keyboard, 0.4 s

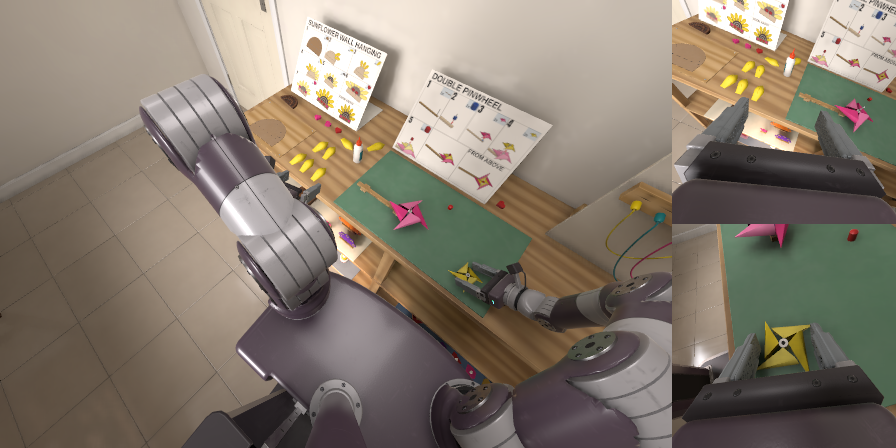R 407 771 245, -47 62 63, 80 0 61, 71. L -98 574 447, 43 50 75, 88 -4 -47, 94. Base. Camera 796, 0 88 48, 100 0 0

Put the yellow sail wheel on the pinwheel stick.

R> a1 x9
